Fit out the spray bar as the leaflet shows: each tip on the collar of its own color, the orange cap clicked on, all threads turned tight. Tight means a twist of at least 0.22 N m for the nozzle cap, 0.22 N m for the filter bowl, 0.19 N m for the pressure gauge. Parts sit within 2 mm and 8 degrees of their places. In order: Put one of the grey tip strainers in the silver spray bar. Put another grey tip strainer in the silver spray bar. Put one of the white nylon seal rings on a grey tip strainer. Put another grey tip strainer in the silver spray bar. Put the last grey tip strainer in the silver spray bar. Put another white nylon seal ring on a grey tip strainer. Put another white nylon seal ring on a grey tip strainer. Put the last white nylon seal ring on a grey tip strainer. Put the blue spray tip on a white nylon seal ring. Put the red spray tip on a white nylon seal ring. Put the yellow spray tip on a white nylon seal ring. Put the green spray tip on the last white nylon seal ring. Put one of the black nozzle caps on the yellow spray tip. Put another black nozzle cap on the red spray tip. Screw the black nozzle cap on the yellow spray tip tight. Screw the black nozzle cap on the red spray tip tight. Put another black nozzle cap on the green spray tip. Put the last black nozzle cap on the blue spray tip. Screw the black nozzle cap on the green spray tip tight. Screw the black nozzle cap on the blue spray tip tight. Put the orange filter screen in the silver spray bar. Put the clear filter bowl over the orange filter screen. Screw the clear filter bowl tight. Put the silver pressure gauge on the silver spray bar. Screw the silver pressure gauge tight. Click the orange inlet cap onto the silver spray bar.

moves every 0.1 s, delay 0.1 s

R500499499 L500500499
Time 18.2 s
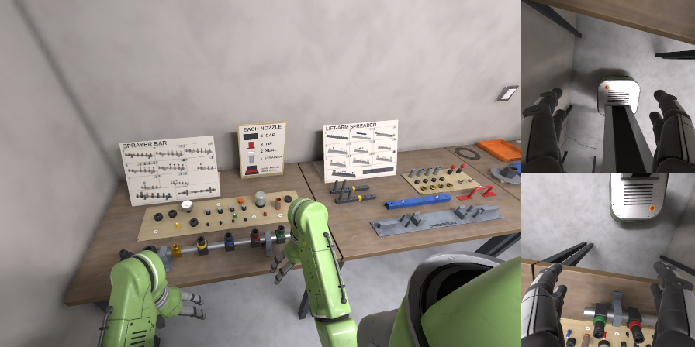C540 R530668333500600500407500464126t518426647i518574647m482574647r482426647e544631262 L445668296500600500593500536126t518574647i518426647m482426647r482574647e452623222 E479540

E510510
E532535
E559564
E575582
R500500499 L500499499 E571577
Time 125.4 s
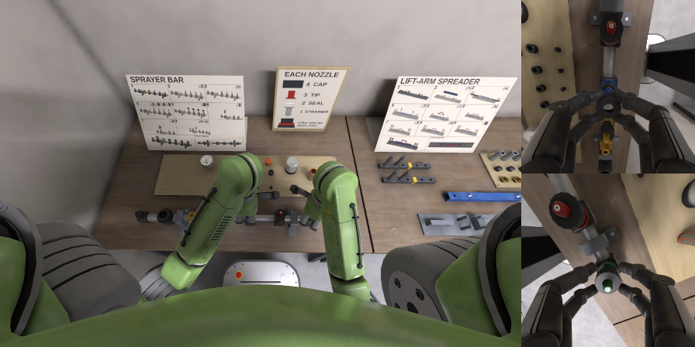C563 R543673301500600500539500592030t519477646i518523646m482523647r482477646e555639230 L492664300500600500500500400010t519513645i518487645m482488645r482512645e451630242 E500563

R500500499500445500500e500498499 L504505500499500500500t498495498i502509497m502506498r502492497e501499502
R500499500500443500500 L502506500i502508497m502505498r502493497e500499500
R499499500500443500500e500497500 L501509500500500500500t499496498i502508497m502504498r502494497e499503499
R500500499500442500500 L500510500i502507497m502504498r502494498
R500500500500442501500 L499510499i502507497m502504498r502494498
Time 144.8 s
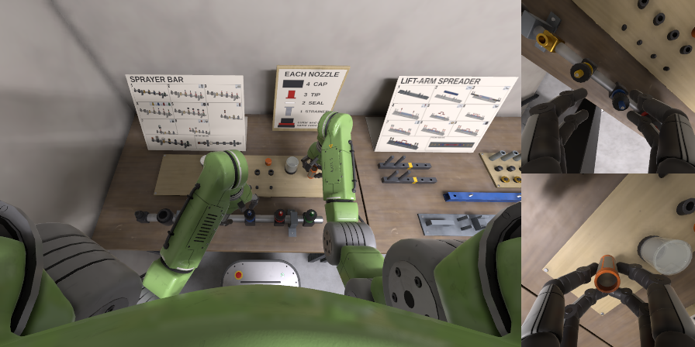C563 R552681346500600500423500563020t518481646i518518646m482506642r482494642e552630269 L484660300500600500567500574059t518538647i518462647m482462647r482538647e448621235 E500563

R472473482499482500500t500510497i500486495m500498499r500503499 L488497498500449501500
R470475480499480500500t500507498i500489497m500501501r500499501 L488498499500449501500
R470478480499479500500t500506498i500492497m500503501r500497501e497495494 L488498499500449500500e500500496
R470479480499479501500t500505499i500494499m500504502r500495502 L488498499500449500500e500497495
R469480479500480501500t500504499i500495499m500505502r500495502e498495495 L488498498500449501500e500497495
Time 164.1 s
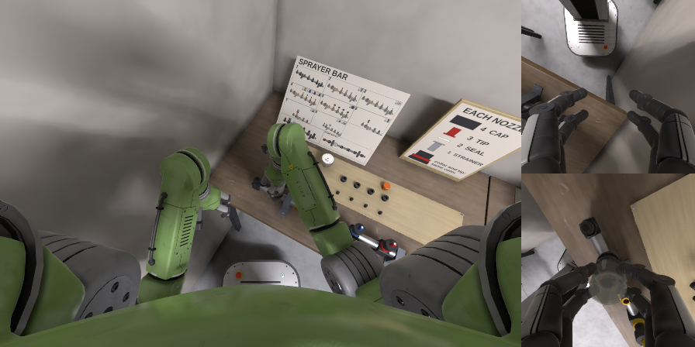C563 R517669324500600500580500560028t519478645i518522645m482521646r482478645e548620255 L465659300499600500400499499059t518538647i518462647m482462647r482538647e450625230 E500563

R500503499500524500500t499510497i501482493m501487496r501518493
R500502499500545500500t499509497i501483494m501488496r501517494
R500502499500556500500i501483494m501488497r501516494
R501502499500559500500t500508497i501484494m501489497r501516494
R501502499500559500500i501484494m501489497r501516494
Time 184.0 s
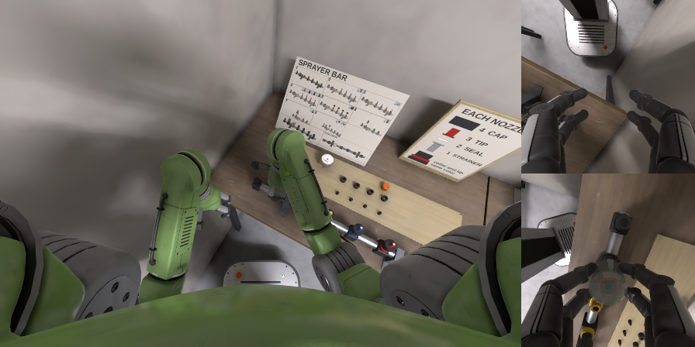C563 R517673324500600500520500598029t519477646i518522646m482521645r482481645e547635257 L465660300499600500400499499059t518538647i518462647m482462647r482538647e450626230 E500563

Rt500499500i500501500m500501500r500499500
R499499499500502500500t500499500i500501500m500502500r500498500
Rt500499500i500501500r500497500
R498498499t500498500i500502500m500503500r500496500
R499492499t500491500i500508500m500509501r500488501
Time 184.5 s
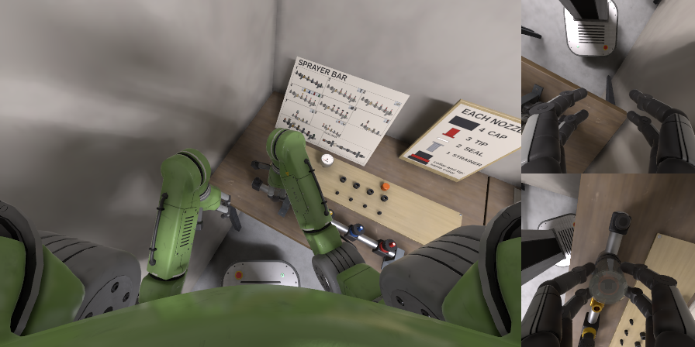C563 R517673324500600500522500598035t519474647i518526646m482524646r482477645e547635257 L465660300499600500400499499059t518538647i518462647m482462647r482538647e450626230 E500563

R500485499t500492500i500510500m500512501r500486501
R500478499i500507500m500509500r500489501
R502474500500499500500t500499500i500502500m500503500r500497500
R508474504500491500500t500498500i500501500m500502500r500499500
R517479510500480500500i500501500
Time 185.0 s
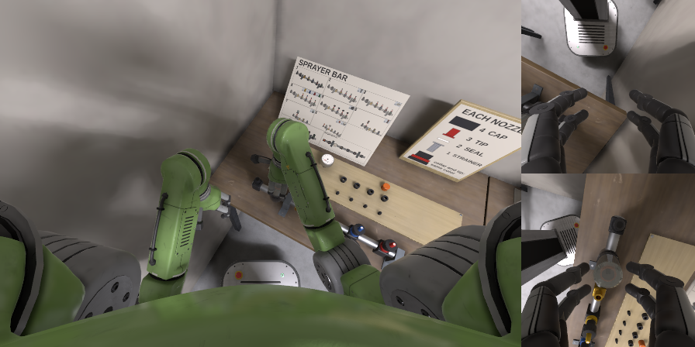C563 R518663324499600500520500598051t519466647i518534646m482534646r482466646e547630258 L465660300499600500400499499059t518538647i518462647m482462647r482538647e450626230 E500563

R529489520500466500500t500499500
R538499527500454499500
R540507528500447499500
R538510527500445500500
R536512524501445500500
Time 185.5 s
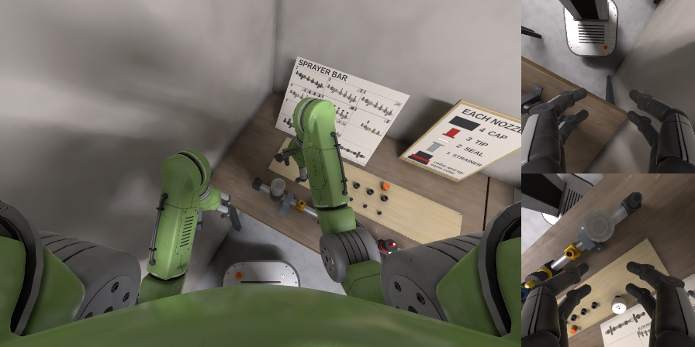C563 R537661338499600499439500579053t519465647i518535646m482535647r482465646e549621266 L465660300499600500400499499059t518538647i518462647m482462647r482538647e450626230 E500563

R534513523501444500500
R533514522501444500500
R532516522501445500500
R534518523502445499500
R535520524502445500500
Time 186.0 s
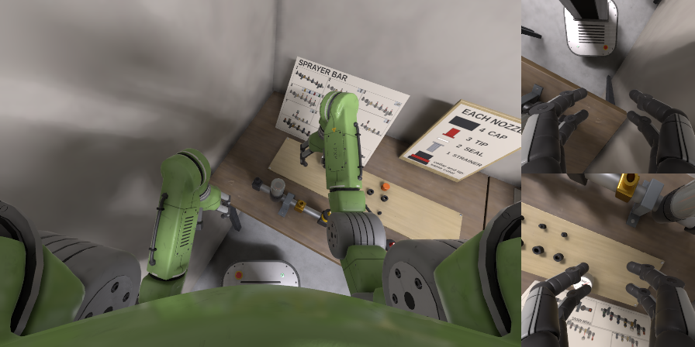C563 R553669349499600499400499500053t519465647i518535646m482535647r482465646e552619273 L465660300499600500400499499059t518538647i518462647m482462647r482538647e450626230 E500563

R534522524501450500500
R531523522501458499500
R523520516502470499500
R514516509502481500500
R505509503502491500500
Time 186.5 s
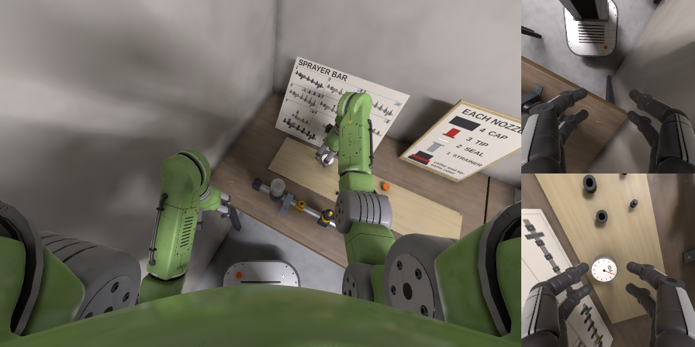C563 R568681360499600499429499429053t519465647i518535646m482535647r482465646e558617284 L465660299499600500400499499059t518538647i518462647m482462647r482538647e450626229 E500563

R501503500
hold
hold
hold
hold
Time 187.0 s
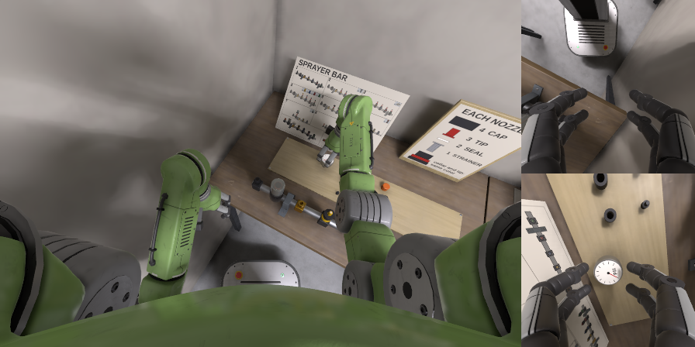C563 R569682361499600500431500428053t519465647i518535646m482535647r482465646e558618285 L465660300499600500400499499059t518538647i518462647m482462647r482538647e450626230 E500563

hold
R499507499
R499515499
R499517500
R500514500
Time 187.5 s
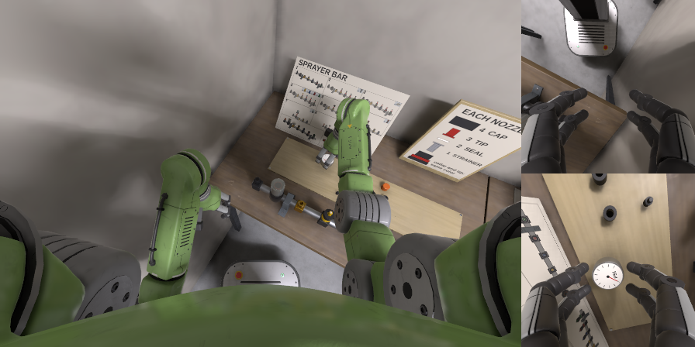C563 R569687361499600500431500428053t519465647i518535646m482535647r482465646e558619285 L465660300499600500400499499059t518538647i518462647m482462647r482538647e450626230 E500563

R500510499
R500505499t500503500i500497500m500497500r500503500
Rt500508500i500492500m500492500r500508500
Rt500503500i500496500m500495500r500504500
Rt500512497i500482496m500482496r500518496
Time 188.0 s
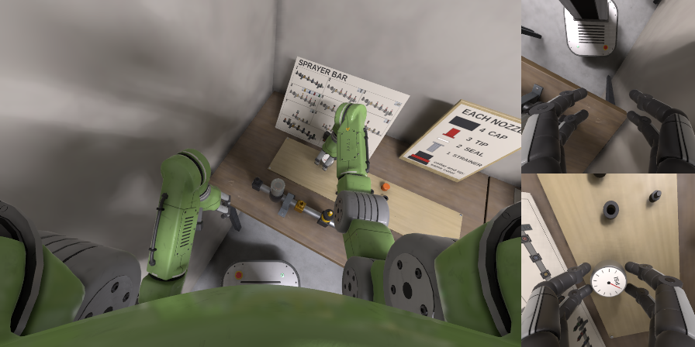C563 R569690361499600500431500428044t519470647i518531647m482531647r482469646e558620285 L465660300499600500400499499059t518538647i518462647m482462647r482538647e450626229 E500563

Rt500503500i500497500m500497500r500503500
hold
Rt500510498i500485496m500486496r500515496
R500496499t500521493i500469488m500470488r500530488
R500492499t500519493i500471488r500528489
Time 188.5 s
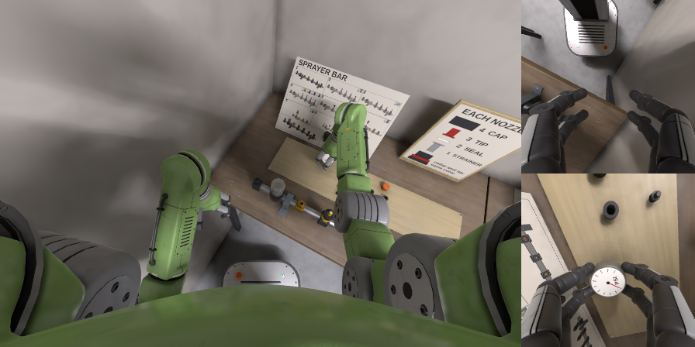C563 R569689361499600500431500428034t519475646i518525646m482524646r482475646e558620285 L465660300499600500400499499059t518538647i518462647m482462647r482538647e450626229 E500563

R500487499t499514495i500478492m500479492r500522492
R499483497500498500500t499512496i500481494m500482494r500519494
R493480489500488499500m500483494r500518494
R487478480500476499500m500482494r500520494
R481479469499461500500t500514495i500479492m500480493r500521492
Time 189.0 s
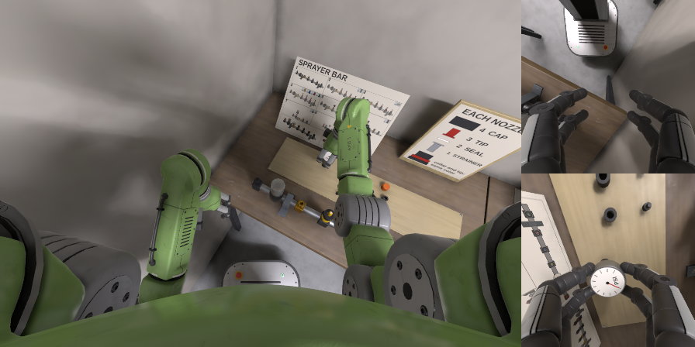C563 R567682358500600501440501420034t519475646i518525646m482523646r482475646e557619282 L465660299499600500400499499059t518538647i518462647m482462647r482538647e450625229 E500563

R477481463499450500500
R477484462499444500500t499513496i500480493m500481494r500520493
R478487465499443500500
R480489467499444500500
R481491467499443500500e496498470
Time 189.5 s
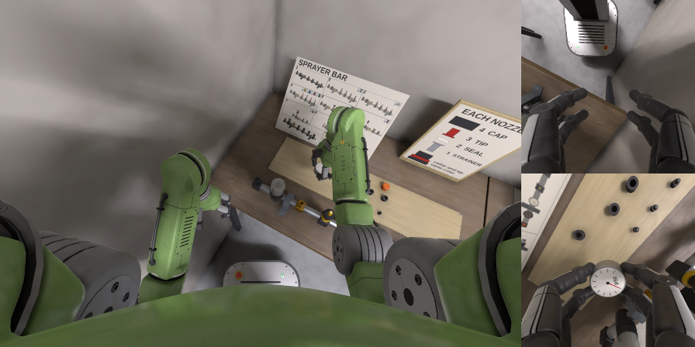C563 R555672339500600501538501408034t519475646i518525646m482524646r482475646e553615262 L465660300499600500400499499059t518538647i518462647m482462647r482538647e450626230 E500563

R481491467499443500500e497504471
R480492466499443500500e499505471
R480492464499443500500t500512496i500481494m500482494r500519494e500502470
R480493461498444500500
R481495459498447500500
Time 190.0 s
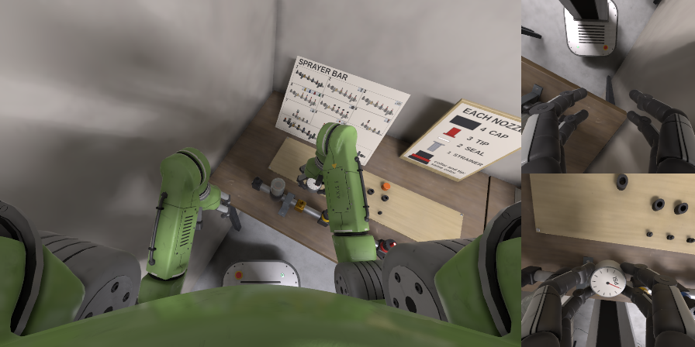C563 R545667320501600500599499486034t519475646i518525646m482524646r482475646e552615244 L465660300499600500400499499059t518538647i518462647m482462647r482538647e450625230 E500563

R483497459499453501500
R491502467499465501500
R498506478499478500500
R501506489499489500500
hold
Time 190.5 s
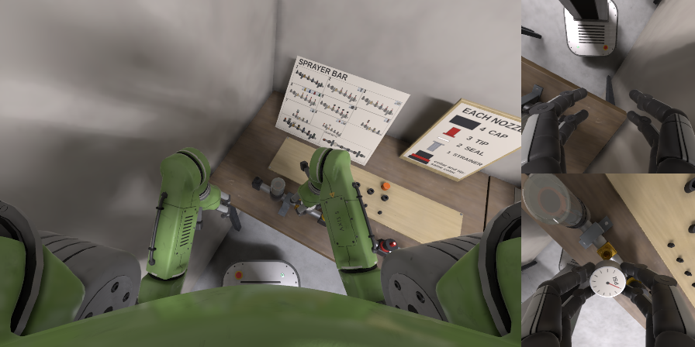C563 R541668306501600500591499541034t519475646i518525646m482524646r482475646e555612231 L465660300499600500400499499059t518538647i518462647m482462647r482538647e450625230 E500563

hold
hold
hold
R496499508e498508510
R492499516
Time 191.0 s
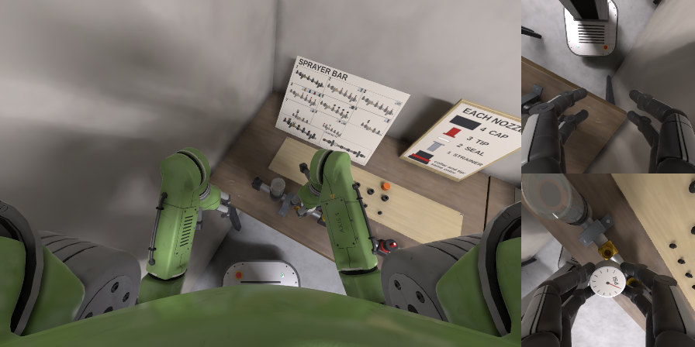C563 R540668308500600500591500541034t519475646i518525646m482524646r482475646e555613233 L465659300499600500400499499059t518538647i518462647m482462647r482538647e450625230 E500563

R493501517
R495501512
R498502505
R499503501
R500504499
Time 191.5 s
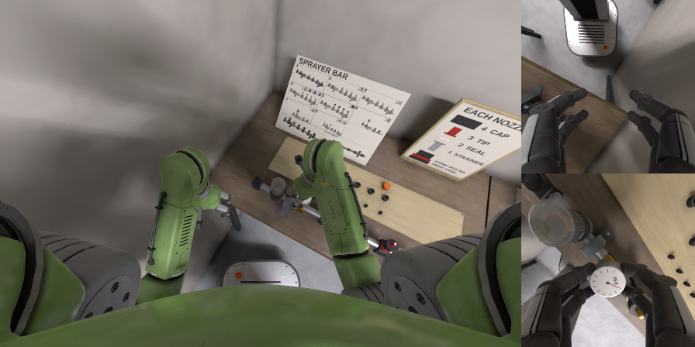C563 R538669313500600499591500541034t519475646i518525646m482524646r482475646e554614238 L465659300499600500400499499059t518538647i518462647m482462647r482538647e450624230 E500563

R500504499
R500504499
R500505500500504500500t499509497i500485495m500486496r500515496
R500504500500523500500t500503499i500495499m500495499r500505499
R500501500500544500500t500501500i500499500m500499500r500501500
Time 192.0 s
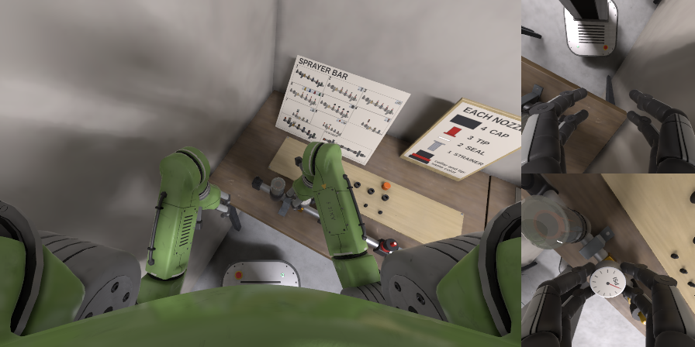C563 R538671313500600499596500529035t519474646i518525646m482524646r482475646e554616239 L465659300499600500400499499059t518538647i518462647m482462647r482538647e450624230 E500563

R500502500500554500500t500501500i500499500m500499500r500501500
R500502500500556500500t499499500i500499500m500499500r500500501
R500502500500557500500t499503500i500493499m500493499r500506499
R500501500500557500500t500507498i500488497m500488497r500512497
R500501500500557500500t500510498i500485496m500484496r500515496
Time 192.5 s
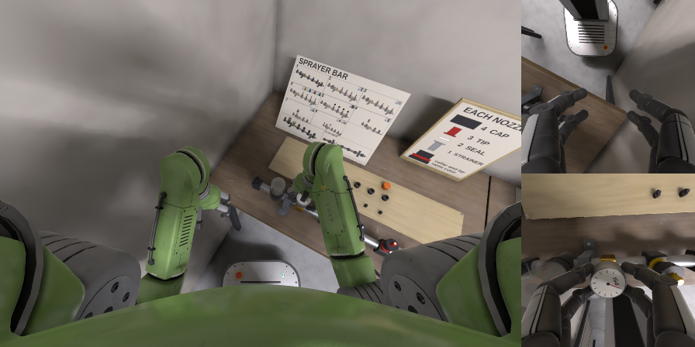C563 R538671313499600500575500434035t518474646i518525646m482525646r482474646e554622239 L465659300499600500400499499059t518538647i518462647m482462647r482538647e450624230 E500563

R500501500500557500500t500508498i500488497m500486497r500513497
R500501500500557500500t500506498i500490497m500489497r500510497
R500501500500556500500t500504499i500493498m500492498r500507498
R500501500500556500500t500502500i500495499m500494499r500505499
R500501500500556500500t500502500i500496500m500495499r500504499
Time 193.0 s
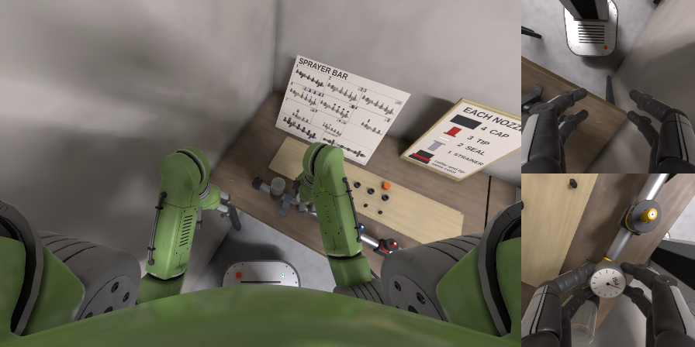C563 R538671313499600501481501402035t519474646i518525646m482525646r482474646e554627240 L465659300499600500400499499059t518538647i518462647m482462647r482538647e450624230 E500563

R500501500499557500500
R500501500499557500500t500502499i500497499m500495499
R501501500500557500500t500501499i500497499m500496499r500503499
R501501500500557500500t500501500i500498500m500497500
R500501500500557500500t500503500i500496499m500494499r500505499e500503501
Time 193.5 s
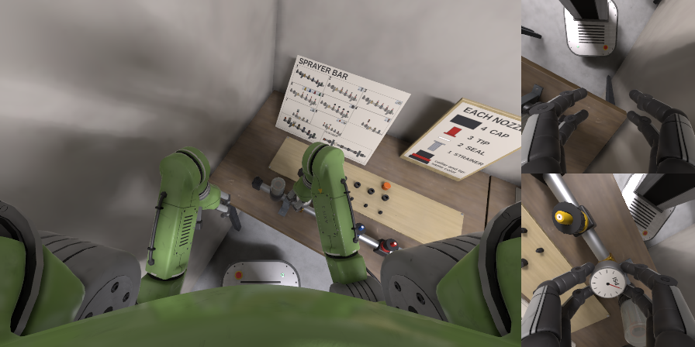C563 R538671313500600501406500467036t519473646i518526646m482525647r482474646e553632241 L465659300499600500400499499059t518538647i518462647m482462647r482538647e450624230 E500563

R500501500500556500500t500506499i500491498m500489497r500510498
R501501499500556500500t500507498i500490497e500500500
R501501499500556501500t500505498i500492498m500492497r500508498e500499500
R500500499500556501500t500503499i500495499m500494498r500505499e500499500
R500500499500556500500t500502500i500496499m500495499r500504499e500500501
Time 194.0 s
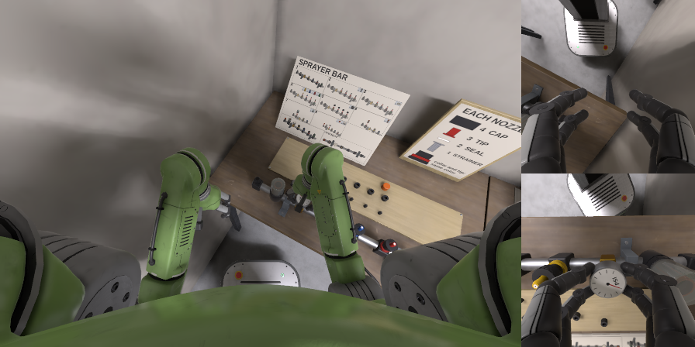C563 R538672313500600501423500564035t519474646i518525646m482525646r482475646e553633241 L465660300499600500400499499059t518538647i518462647m482462647r482538647e450625230 E500563

R500500499500556500500i500495499m500494499r500506499e500500501
R500500499500556500500t499505499i500493498m500492498r500508498e500500500
R500500499500557500500e500500500
R500500500500553501500t500503499i500494499m500493499r500506499
R500500500500533501500i500495499m500494499r500505499
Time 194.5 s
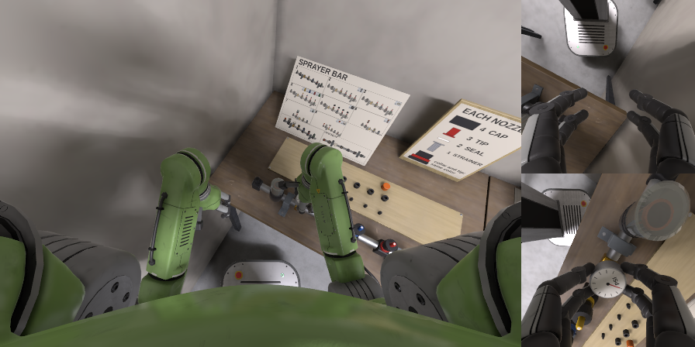C563 R538673313500600500514500599035t518474646i518525646m482525646r482475646e553634241 L465660300499600500400499499059t518538647i518462647m482462647r482538647e450625230 E500563

R500500499500512500500t500502499i500496499m500495499r500504499e500500499
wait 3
Rt500501500i500499500m500498500r500502500
Rt500499500i500501500m500501500r500499500
Ri500502500m500502500
Rt500498500i500502500m500502500r500498500
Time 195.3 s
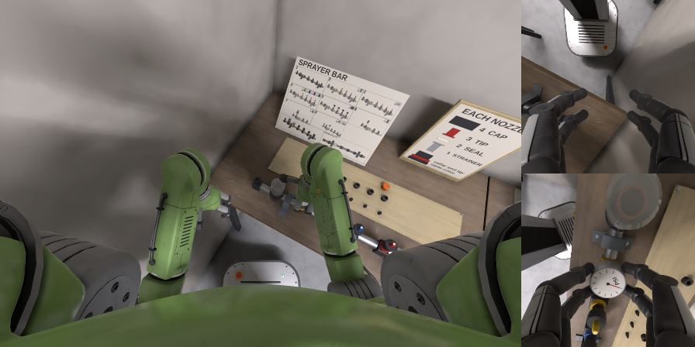C563 R538673313500600500525500597038t519473646i518527646m482527647r482473646e553634241 L465660300499600500400499499059t518538647i518462647m482462647r482538647e450625230 E500563

R500500500500496500500t500497500i500502500m500502500r500497500
R500500500500476500500t500496500i500504500m500504500r500496500
R500500500500455500500m500504500r500496500
R500499499500445500500m500504500
R500499499501442500500r500498500
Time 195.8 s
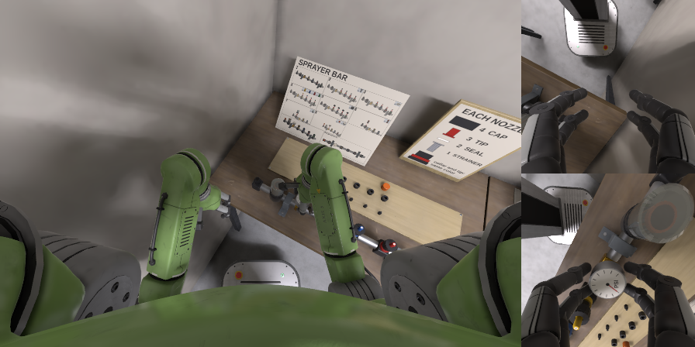C563 R538673313501600500470500596047t519469646i518531646m482531647r482469646e553632241 L465660300499600500400499499059t518538647i518462647m482462647r482538647e450625230 E500563

R500499499501442500500t500499500i500501500
R500499500500442500500
R500499500500442500500
R500500500500442500500
R500500499500442500500
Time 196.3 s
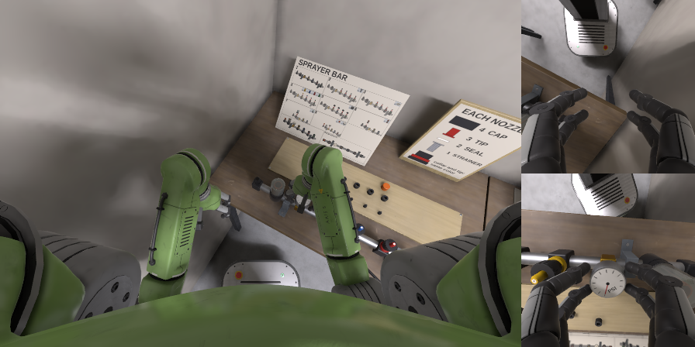C563 R538673313500600501402500519048t519468646i518532646m482532647r482468646e554628239 L465660300499600500400499499059t518538647i518462647m482462647r482538647e450625230 E500563

R500499499500442500500
R500499499500442500500
R501500499501442500500
R500500500501443500500
R500499500500442500500
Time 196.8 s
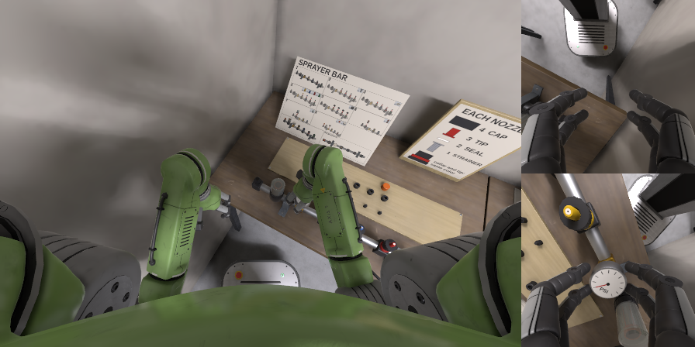C563 R538673313499600501436500423048t519468646i518532646m482532647r482468646e554623238 L465660300499600500400499499059t518538647i518462647m482462647r482538647e450625230 E500563

R500499499500442500500
R500499499501442500500
R500500500501442500500
R501500500500443500500e500499500
R500499499500443500500
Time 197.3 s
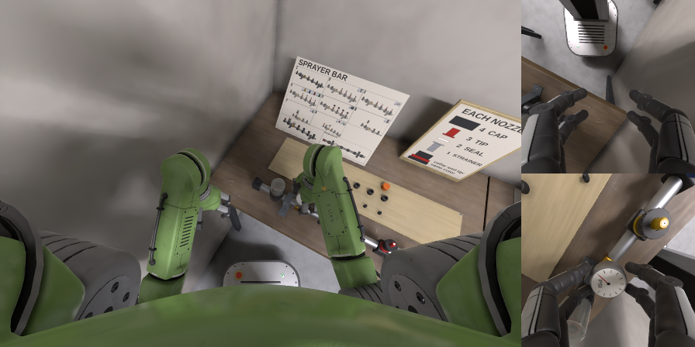C563 R538673313499600500537500407048t519468646i518532646m482532647r482468646e554619238 L465660300499600500400499499059t518538647i518462647m482462647r482538647e450625230 E500563

R500499499501442500500e500500500
R500499499501442500500
R500500500500442500500t500502500i500498500m500497500r500502500e500500501
R500499500500442500500t500504500i500495500m500495500r500505500
R500499500500446500500m500495500e500502501 Le500499500
